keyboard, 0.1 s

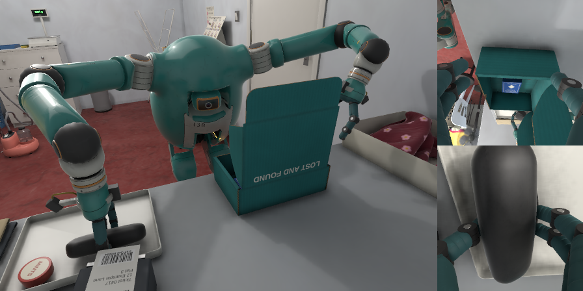R -255 427 409, -1 100 1, -32 -1 95, 51, tips 0 -34 145, 12 35 146, -12 34 146. L 317 323 724, -46 87 -17, 35 0 -94, 96, tips 0 58 146, 12 -56 147, -12 -56 147. Base. Camera 1238, -2 46 89, 100 4 0

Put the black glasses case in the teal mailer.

R> r14 x15 L> x1
